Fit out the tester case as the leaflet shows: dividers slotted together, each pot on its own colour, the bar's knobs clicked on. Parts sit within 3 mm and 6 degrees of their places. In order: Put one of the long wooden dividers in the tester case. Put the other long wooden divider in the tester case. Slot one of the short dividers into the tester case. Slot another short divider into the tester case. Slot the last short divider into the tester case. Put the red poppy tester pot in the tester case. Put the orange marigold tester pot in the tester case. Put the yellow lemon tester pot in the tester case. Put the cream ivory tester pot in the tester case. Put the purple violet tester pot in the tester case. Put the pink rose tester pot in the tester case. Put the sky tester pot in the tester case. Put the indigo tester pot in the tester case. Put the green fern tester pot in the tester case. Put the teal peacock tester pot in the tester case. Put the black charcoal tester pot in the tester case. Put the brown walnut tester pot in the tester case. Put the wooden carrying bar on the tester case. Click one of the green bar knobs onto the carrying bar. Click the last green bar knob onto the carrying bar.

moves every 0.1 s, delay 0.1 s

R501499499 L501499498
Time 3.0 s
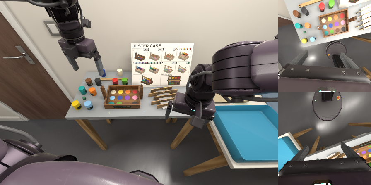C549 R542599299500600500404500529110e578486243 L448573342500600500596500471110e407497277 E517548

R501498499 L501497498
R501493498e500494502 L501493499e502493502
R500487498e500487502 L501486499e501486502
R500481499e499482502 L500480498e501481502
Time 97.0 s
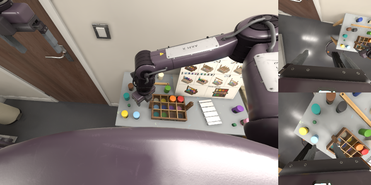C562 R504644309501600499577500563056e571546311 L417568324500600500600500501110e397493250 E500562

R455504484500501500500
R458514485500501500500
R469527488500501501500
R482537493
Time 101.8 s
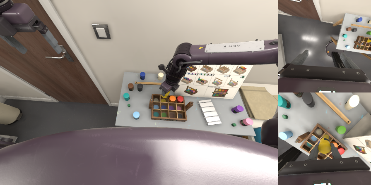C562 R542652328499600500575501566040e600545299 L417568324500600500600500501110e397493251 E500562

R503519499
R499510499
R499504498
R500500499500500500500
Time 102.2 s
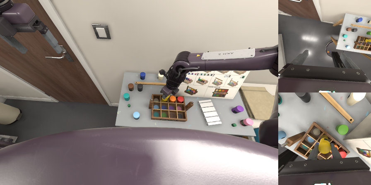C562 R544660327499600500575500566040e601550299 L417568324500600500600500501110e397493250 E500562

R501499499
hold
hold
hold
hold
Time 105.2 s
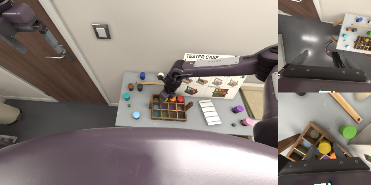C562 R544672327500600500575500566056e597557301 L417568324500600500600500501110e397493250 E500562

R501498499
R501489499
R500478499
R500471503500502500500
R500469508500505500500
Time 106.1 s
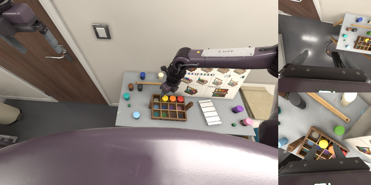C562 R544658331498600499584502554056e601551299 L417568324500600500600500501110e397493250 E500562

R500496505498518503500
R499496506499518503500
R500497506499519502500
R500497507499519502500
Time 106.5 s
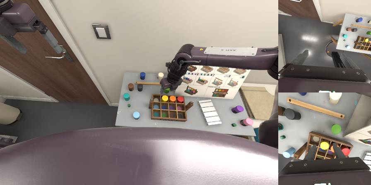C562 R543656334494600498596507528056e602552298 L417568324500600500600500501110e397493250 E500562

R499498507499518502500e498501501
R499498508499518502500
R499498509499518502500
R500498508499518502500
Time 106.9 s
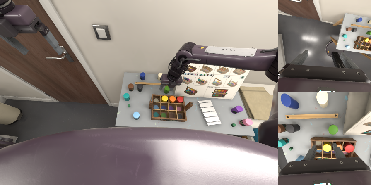C562 R543656338490600498600510499056e602554298 L417569324500600500600500501110e396493251 E500562

R500497508499518503500
R500498508499518503500
R500498508499518502500
R499498508499518502500
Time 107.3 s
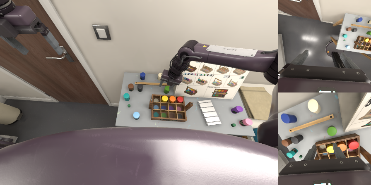C562 R543656342486599500595513471056e603556297 L417569324500600500600500501110e396493250 E500562

R499497509499518502500
R499498508498518502500
R500498508498518503500
R500498508499519503500
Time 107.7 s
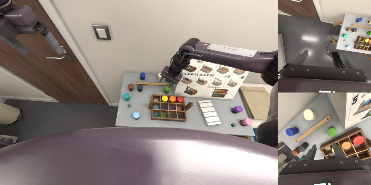C562 R542655346483599501582515445056e603558297 L417569324500600500600500501110e396493250 E500562

R500498508499519502500
R500498509499518502500
R499497509499518502500
R499497509499518502500e498501502
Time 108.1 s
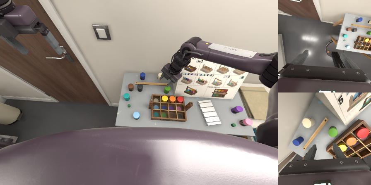C562 R542654350480598505563516424056e603560296 L417569324500600500600500501110e396493250 E500562

R500498508499518502500e498501502
R500498508499518502500e498503501
R500497509499518502500
R500498508499518502500
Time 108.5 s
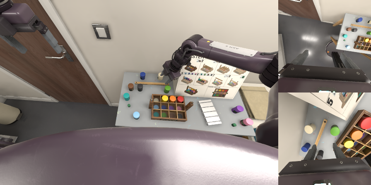C562 R542652355479597509538516409056e603560296 L417568324500600500600500501110e397493250 E500562

R500498508499518503500
R500498508499518503500
R501497509499519502500
R500498509498519502500
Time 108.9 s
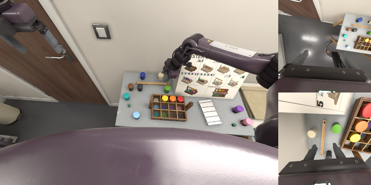C562 R542652359478597513510515402056e603562296 L417568324500600500600500501110e397493250 E500562

R500498508498518502500
R501498508499518502500
R500498509499518502500
R500498508499518502500
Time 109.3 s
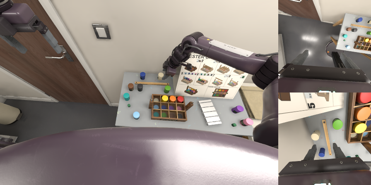C562 R542651364480597516481512403056e601564297 L417568324500600500600500501110e397493250 E500562

R500498508499518502500
R501498509499518502500
R501497509499518503500e494500504
R500498508499518502500
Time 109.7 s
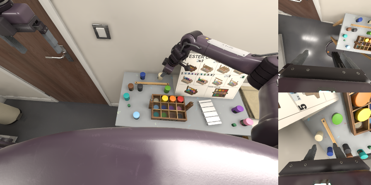C562 R542651368482596520454509412056e599565298 L417568324500600500600500501110e397493250 E500562

R501498508499518502500
R501499507499518502500
R501500506499519502500
R500500505499518503500
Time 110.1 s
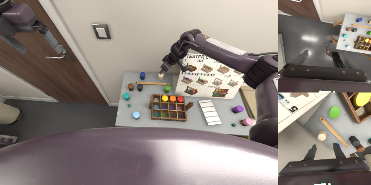C562 R542650372484596523431506428056e597566299 L417568324500600500600500501110e397493250 E500562

R501501505499518502500
R501502505499518502500
R500509507499515502500
R501516509499512501500
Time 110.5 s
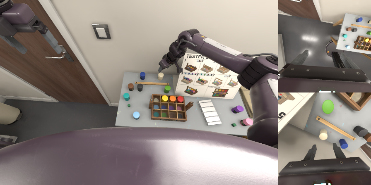C562 R542651375488596525413502450056e594568300 L417568324500600500600500501110e397493250 E500562

R501519506500507501500
R500518502
R500512499
R501505499
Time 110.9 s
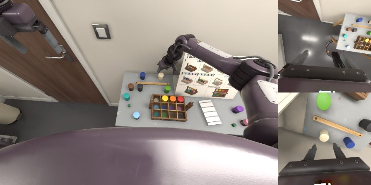C562 R542659378489596525408500461056e590572301 L417568324500600500600500501110e397493250 E500562

hold
hold
hold
R501508498
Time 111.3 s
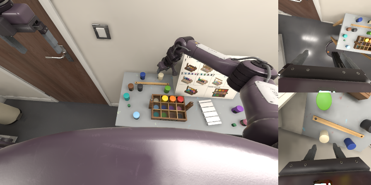C562 R542661378489596526408500461056e590573301 L417568324500600500600500501110e397493250 E500562

R501516498
R501520498
R501521499500500500500
R501519498
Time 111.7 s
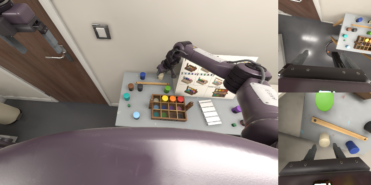C562 R542668378489596525408500461056e588576301 L417568324500600500600500501110e397493250 E500562

R500513498
R500507498e493500503
hold
hold
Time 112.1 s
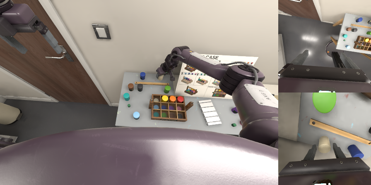C562 R542674378489596525408500461056e586578301 L417568324500600500600500501110e397493250 E500562

hold
R501499499500500500460
R501499499500500500460
R500499499500500500460
R500499499500500500460
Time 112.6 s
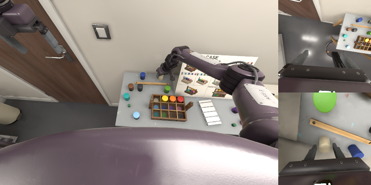C562 R542674378489596525408500461047e585578301 L417568324500600500600500501110e397493250 E500562

R501499498500500500460
hold
R501497499
R500487498
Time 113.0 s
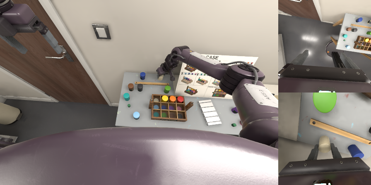C562 R542674378489596525408500461041e585578301 L417568324500600500600500501110e397493250 E500562

R499474495
R497466484500497500500
R494464470500493500500
R491471458500491500500
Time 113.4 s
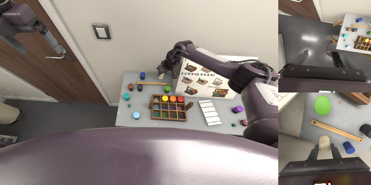C562 R541662373489596525409500458041e591574299 L417568324500600500600500501110e397493250 E500562

R489480451500489500500
R488485448499489500500e522494486
R488485448499489500500e519494487
R488485448499489500500e517495487
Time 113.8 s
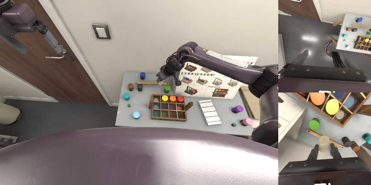C562 R536653352485596523417501444041e603571293 L417568324500600500600500501110e397493250 E500562

R488488449499489501500e514496488
R490503454499490500500
R492518463499492500500
R495522480
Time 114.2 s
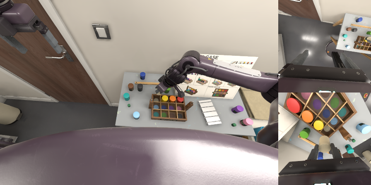C562 R532652332482596520427500432041e610570287 L417568324500600500600500501110e397493251 E500562

R499518494
R500512499
R500505499
hold
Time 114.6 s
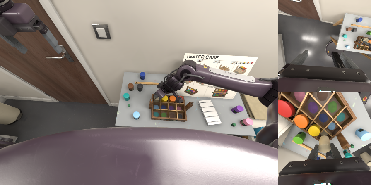C562 R531659329481596519428500430041e610573285 L417568324500600500600500501110e397493250 E500562

hold
hold
hold
R500509500501499500500
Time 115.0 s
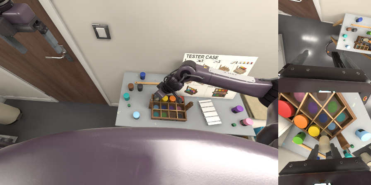C562 R531659329481596519428500430041e610574286 L417568324500600500600500501110e397493251 E500562

R500518500
R500523499
R501523499
R501518498
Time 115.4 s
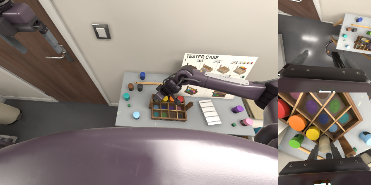C562 R531667329481596519429500430041e609576285 L417568324500600500600500501110e397493250 E500562

R500511499
R500505499
hold
hold
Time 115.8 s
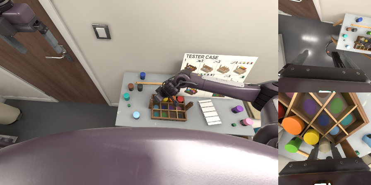C562 R531672329481596520429500430041e608579285 L417568324500600500600500501110e397493251 E500562

R501500498500500500516
hold
hold
hold
hold
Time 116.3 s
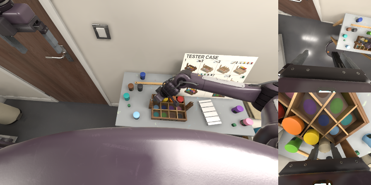C562 R531672329481596520429500430041e608579284 L417568324500600500600500501110e397493250 E500562

hold
R500493500
R500482500e503491503
R503469499e507485502
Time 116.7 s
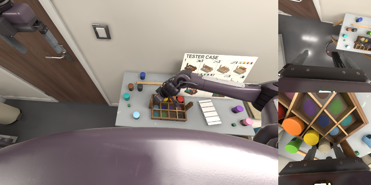C562 R531671329481596520429500430057e608579284 L417568324500600500600500501110e397493251 E500562

R509457498e511481498
R520457496e517478491
R534465494499501499500
R545477492497501498500
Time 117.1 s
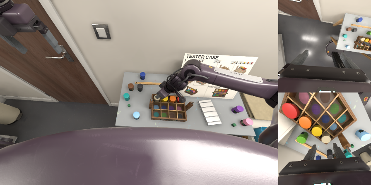C562 R535654328481596520429501430057e614570282 L417568324500600500600500501110e397493250 E500562

R551488491497501498500
R553494492497502498500
R553497491497502498500
R553497492498501498500
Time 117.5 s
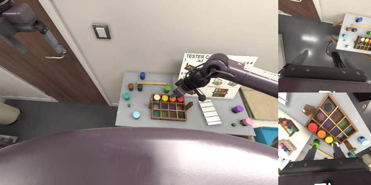C562 R556648325484597516427500431057e624562270 L417568324500600500600500501110e397493251 E500562

R553497492498501497500
R553498491497501497500
R553498491497501498500
R552497491498501498500
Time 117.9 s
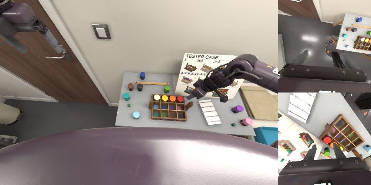C562 R580647322488598513426500433057e630556256 L417568324500600500600500501110e397493251 E500562

R552497492498502498500
R553497492498502498500
R553497491498501497500
R552497491497501497500
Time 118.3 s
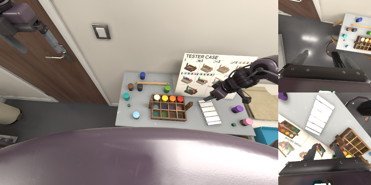C562 R604646319490599510425499434057e632552246 L417568324500600500600500501110e397493251 E500562

R551497491497502498500
R552497491498502498500
R552497491498501497500
R552496491498501497500
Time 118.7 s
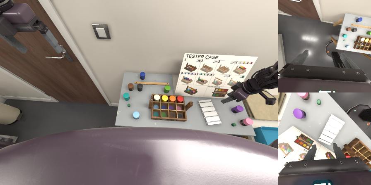C562 R628645316494600506423499436057e632550242 L417568324500600500600500501110e397493251 E500562

R552496492498501497500
R551501492497502497500
R548509491497502497500
R540521493498501498500
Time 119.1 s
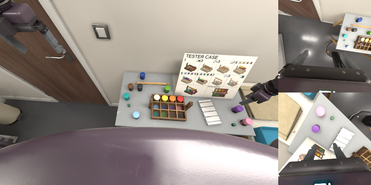C562 R651644313498600502422500437057e632551244 L417568324500600500600500501110e396493251 E500562

R526535495e497513523
R514536497
R505525500
R499516498
